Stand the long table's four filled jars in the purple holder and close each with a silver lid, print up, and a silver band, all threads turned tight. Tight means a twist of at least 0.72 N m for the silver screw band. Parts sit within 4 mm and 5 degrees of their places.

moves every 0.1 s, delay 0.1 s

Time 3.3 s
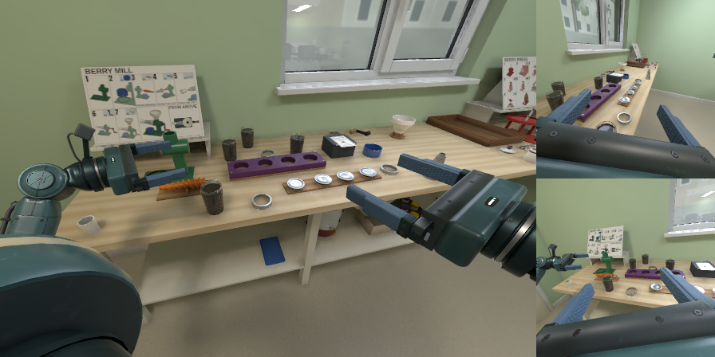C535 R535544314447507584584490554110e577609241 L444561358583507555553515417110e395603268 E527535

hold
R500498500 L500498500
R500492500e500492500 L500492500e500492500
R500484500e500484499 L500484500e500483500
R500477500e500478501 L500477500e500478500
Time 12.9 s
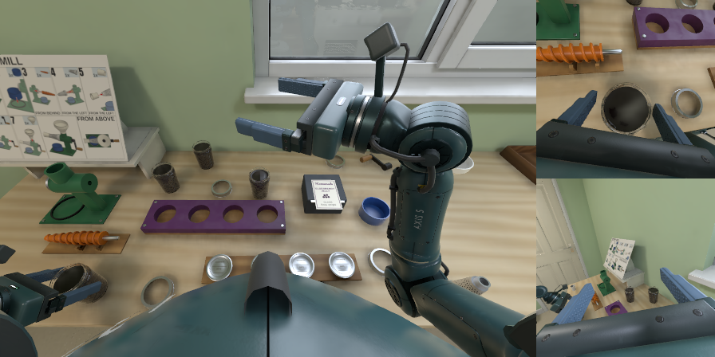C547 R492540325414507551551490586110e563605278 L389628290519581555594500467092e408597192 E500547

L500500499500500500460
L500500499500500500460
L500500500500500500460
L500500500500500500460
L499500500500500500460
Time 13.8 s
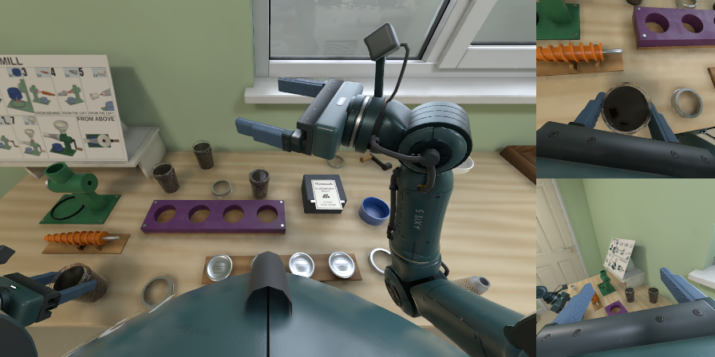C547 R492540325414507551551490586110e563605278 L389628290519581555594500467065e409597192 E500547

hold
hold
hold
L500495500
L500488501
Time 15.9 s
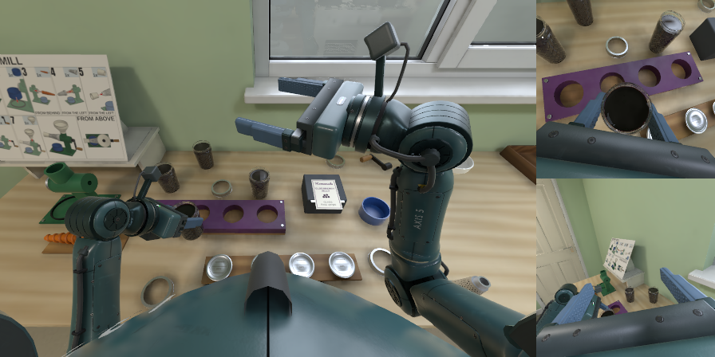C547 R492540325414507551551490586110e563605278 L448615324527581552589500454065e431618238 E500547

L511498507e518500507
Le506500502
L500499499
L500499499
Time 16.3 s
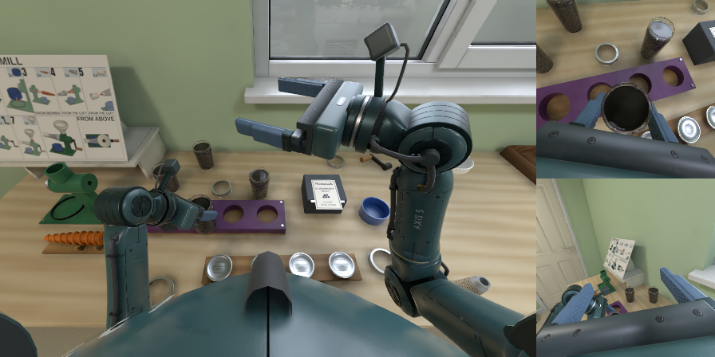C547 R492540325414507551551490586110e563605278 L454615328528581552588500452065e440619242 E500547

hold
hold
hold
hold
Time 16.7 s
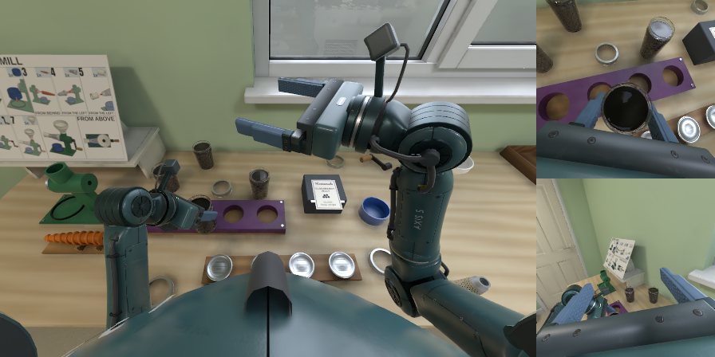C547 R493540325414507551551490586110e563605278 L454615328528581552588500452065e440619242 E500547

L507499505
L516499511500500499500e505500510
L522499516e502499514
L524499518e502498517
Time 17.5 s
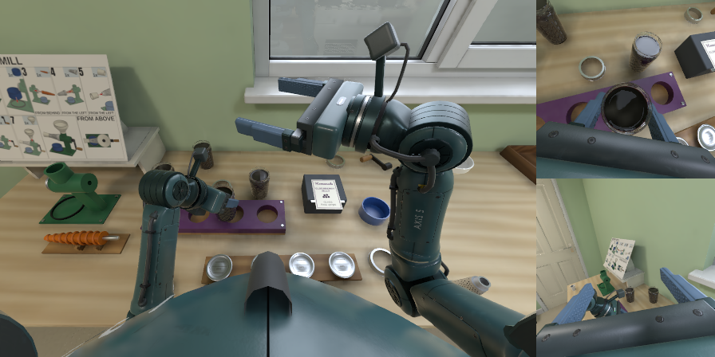C547 R492540325414507551551490586110e563605278 L468615338528581551588500452065e442617252 E500547

L503520502e498502489
L501518500e498502490
L500512500
L500508500
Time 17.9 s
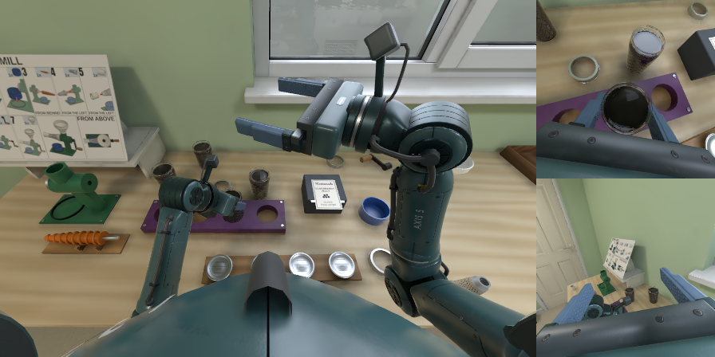C547 R492540325414507551551490586110e563605278 L471624340528581551588499452065e441618249 E500547

hold
hold
hold
hold
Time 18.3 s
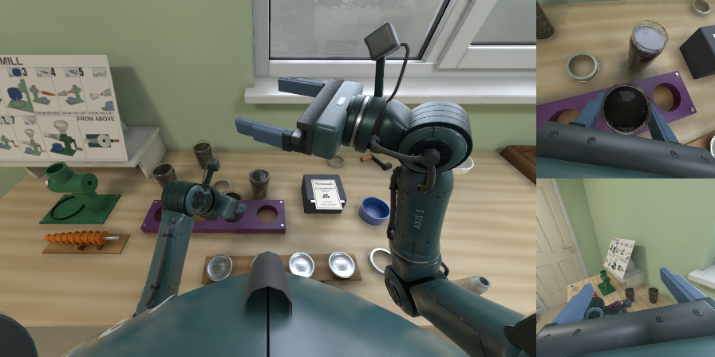C547 R492540325414507551551490586110e563605278 L471625340528581552588500452065e441618248 E500547

hold
hold
hold
hold
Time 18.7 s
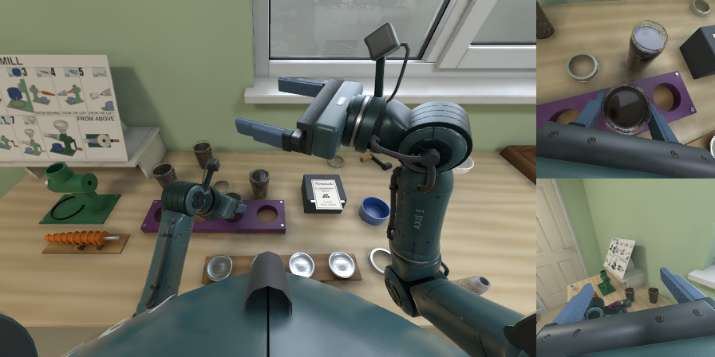C547 R492540325414507551551490586110e563605278 L471625340528581552588500452065e441618248 E500547

L499501499
hold
L500502499499500500521
hold
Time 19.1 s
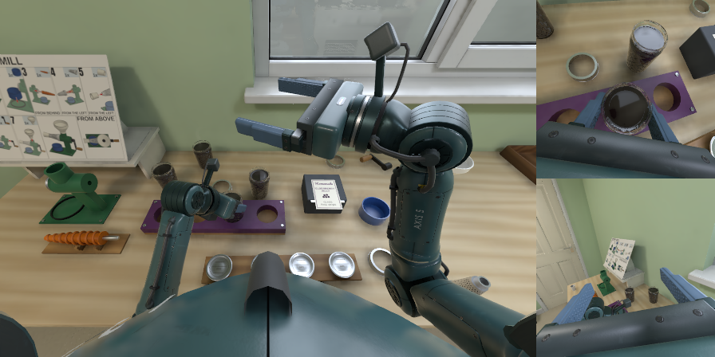C547 R492540325414507551551490586110e563605278 L471625340529581552588500452065e441618248 E500547

L500501500
hold
hold
L500500500
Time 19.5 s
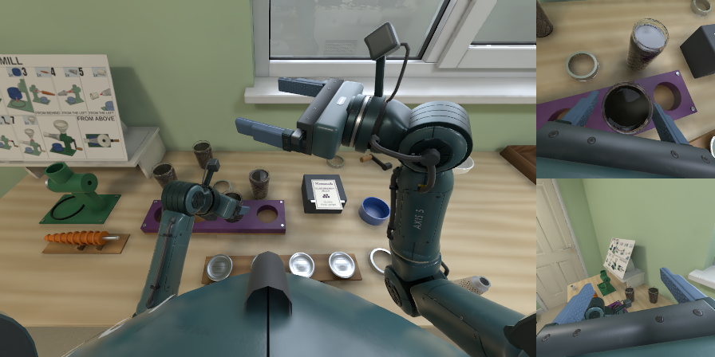C547 R492540325414507551551490586110e563605278 L471625340528581551588499452086e441618248 E500547

L500499500
L498495497
L497489494
L496485492
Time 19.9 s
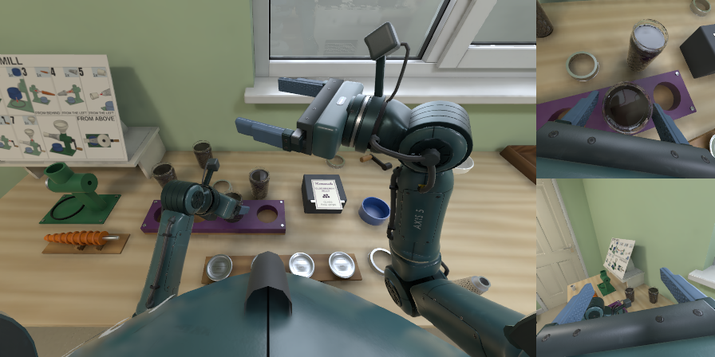C547 R492540325414507551551490586110e563605278 L471625340528581551588499452086e441618248 E500547

L495481491500499500500
L492473491501497499500e499499506
L487467494501494499506
L473473504501490500500e504497514
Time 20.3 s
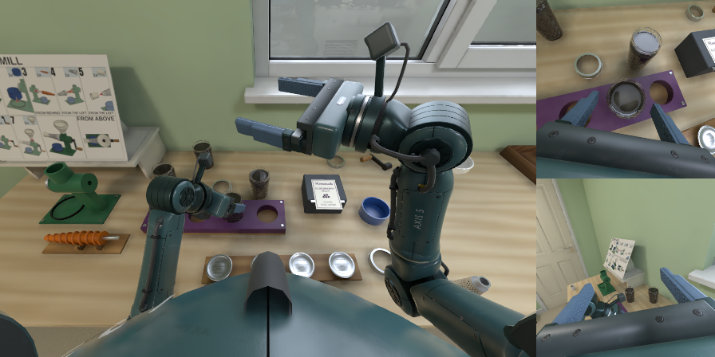C547 R492540325414507551551490586110e563605278 L468616336528581552589499454086e441618249 E500547

L460484515501487500500e502497514
L452494521502485499500e501498512
L449499522502484500500
L449502521502484500500e499498510
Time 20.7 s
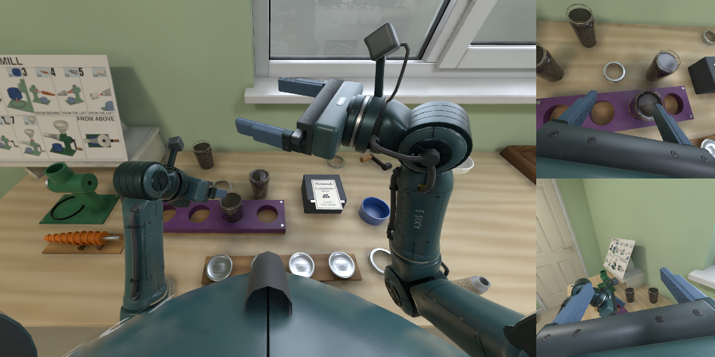C547 R492540325414507551551490586110e563605278 L453608341519579558596499471092e442617255 E500547

L449502521502485500500e497497511
L449502522503485500500e501495514
L449502522503484501500e512493518
L451504521502485501500e520491522
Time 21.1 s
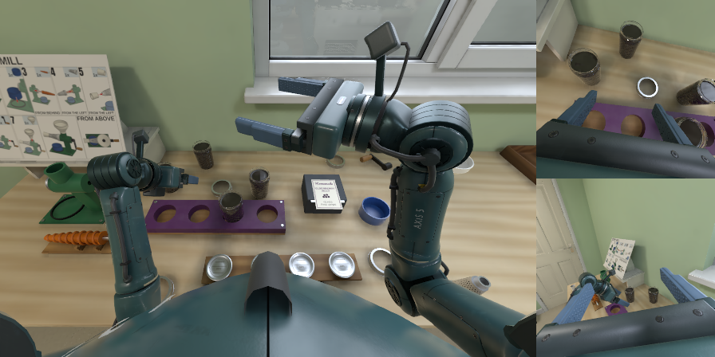C547 R493540325414507551551490586110e563605278 L431609351505577563600499493092e441615260 E500547

L456506521502486501500e517489523
L468511520501489501500e513491518
L482513517501494501500e507494511
L493509510501497501500
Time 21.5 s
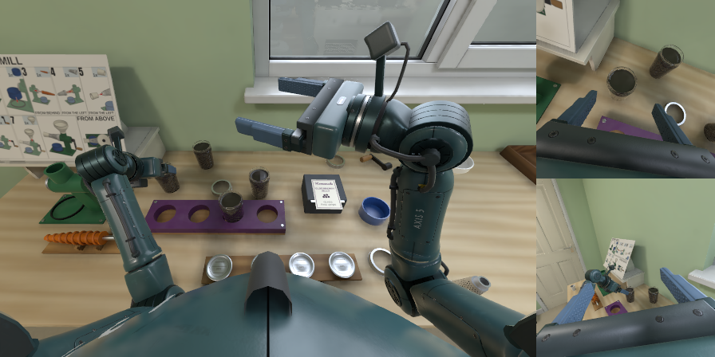C547 R493540325414507551551490586110e563605278 L413611360492576565599499513092e448611269 E500547

hold
hold
L500500500500500500500
hold
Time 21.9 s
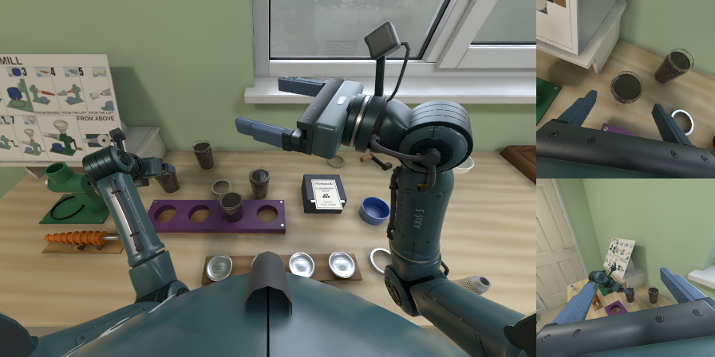C547 R492540325414507551551490586110e563605278 L411614362490575565599500515092e449610270 E500547

R499499499500499500500
R496498497502497501500
R492495494504495501500
R488492490505492502500e502498502
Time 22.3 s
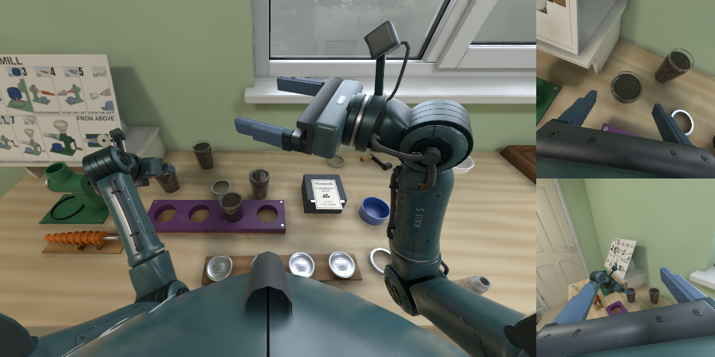C547 R492539325413506550549490587110e563605278 L411614362490575565599500515092e449610270 E500547

R485489486507489504500e504497503
R483487482508487505500e504498503
R482484479509485507500e503497504
R482480477510484509500e503496504
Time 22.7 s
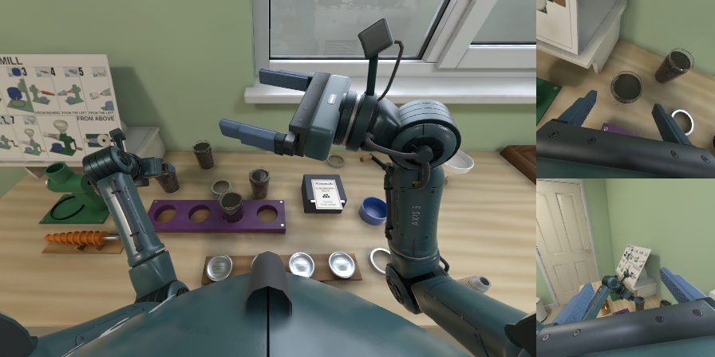C547 R486535319407498536536483592110e564604280 L411614362490575565599500515092e449610270 E500547

R485478477509484512500e504496505
R487476477508484514500e505496505
R491474480507485516500e504495505
R495472485505488519500e505494505
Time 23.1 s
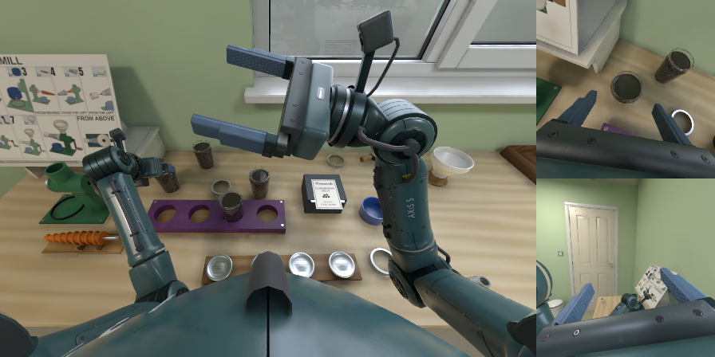C547 R479526309403478512518475595110e566602282 L411614362490575565599500515092e449610270 E500547

R499473493501491520500e505495506
R501474502497494520500e505494507
R503476513494498520500e505493507
R504482525490502519500e505493506
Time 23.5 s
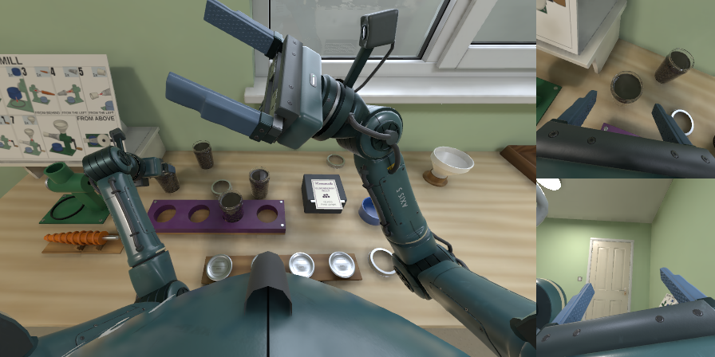C547 R477514306413452498511476596110e568599285 L411614362490575565599500515092e449610270 E500547

R503490537486507516500e505493506
R501500548482511512500e505493506
R499513556479514507500e506492506
R497528561477517501500e507492506
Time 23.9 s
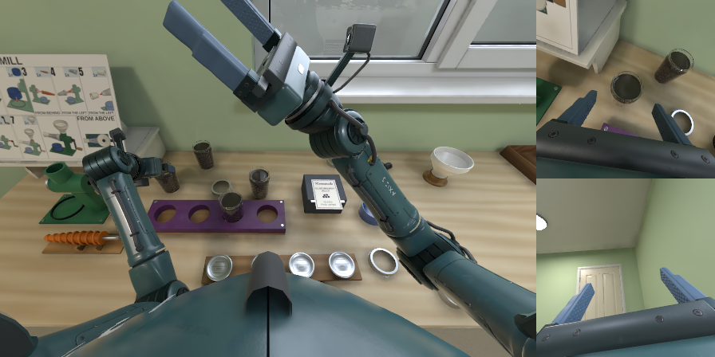C547 R479510321427434517523499597110e570596288 L411614362490575565599500515092e449610270 E500547

R495541562476518495500e507492506
R494555560475519489500e506491506
R496566555474518483500e507491506
R498576547474516479500e507491505
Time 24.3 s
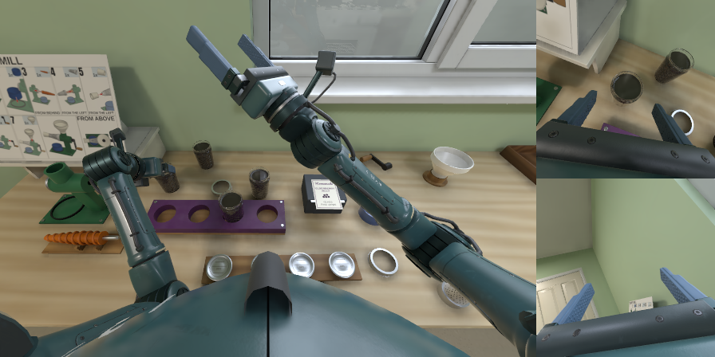C547 R477526347434450556549528583110e572593290 L411614362490575565599500515092e449610270 E500547

R501582537475514475500e506491506
R504584527476511473500e506492505
R508583517477508472500e506492505
R512579507478505472500e505492504
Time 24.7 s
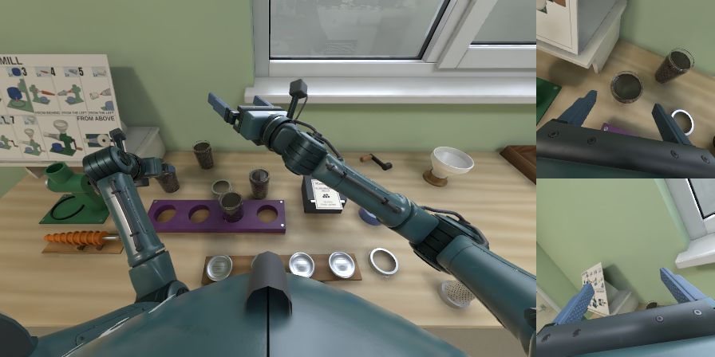C547 R477561363439499580575532558110e575590292 L411614362490575565599500515092e449610270 E500547

R515573499479502473500e505493504
R517566494481500475500e504494504
R518557490483499477500e503494503
R518547488485498480500e503494503
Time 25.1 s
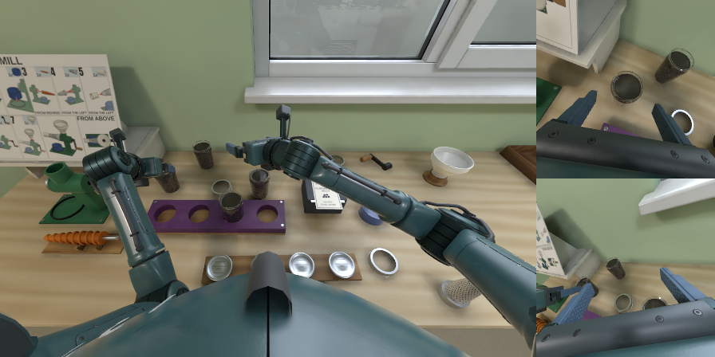C547 R484592364452545575587516546110e577587293 L411614362490575565599500515092e449610270 E500547

R516538487487498484500e502496502
R513530488489498487500e501497502
R511521491492498490500e501497502
R507513494494498493500e501498501
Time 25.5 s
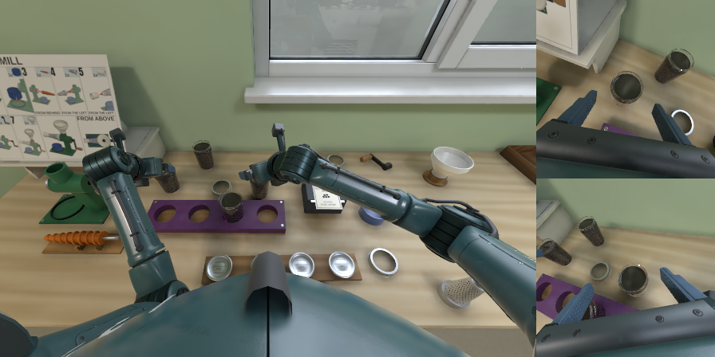C547 R490610359464569563588503547110e578585294 L411614362490575565599500515092e449610270 E500547

R504507497
hold
hold
hold
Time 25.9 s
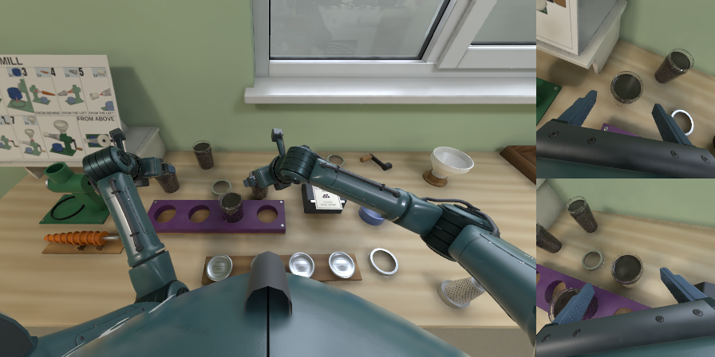C547 R493614357468575558587500549110e578585294 L411614362490575565599500515092e449610270 E500547

hold
hold
R499499500
hold
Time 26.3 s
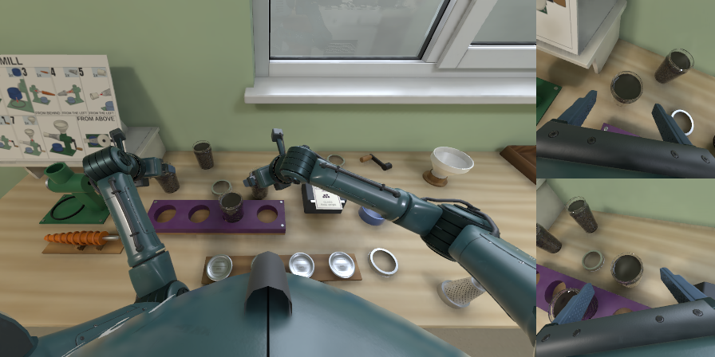C547 R493614357468574558587500549110e578585294 L411614362490575565599500515092e449610270 E500547

hold
hold
R497511508500500500482
R493522516
